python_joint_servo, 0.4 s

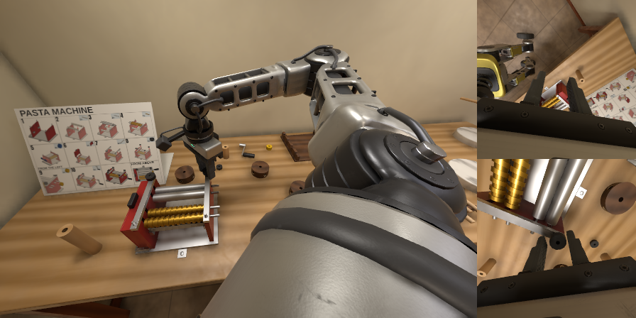R joints 106 67 -109 123 -87 83 153, 363 -266 987, 0 0 -100, 99 -14 0, 34. L joints 138 47 -98 98 -53 111 136, 359 215 1267, 0 0 -100, 98 -17 0, 37. Torso joints 447. Base. Head -52 42. Camera 91 -66 1327, 45 -59 -67, -79 -61 0
right.servo_j([1.844, 1.165, -1.904, 2.139, -1.521, 1.446, 2.662])
right.gripper.move(0.034)
left.servo_j([2.406, 0.816, -1.716, 1.714, -0.922, 1.939, 2.376])
left.gripper.move(0.037)
torso.move(0.447)
base.move(0.000, 0.000, 0.000)
head.move(-0.915, 0.735)

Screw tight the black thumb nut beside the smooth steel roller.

right.servo_j([1.857, 1.168, -1.908, 2.143, -1.517, 1.447, 1.756])
left.servo_j([2.409, 0.812, -1.714, 1.706, -0.920, 1.945, 2.374])
torso.move(0.444)
head.move(-0.913, 0.735)
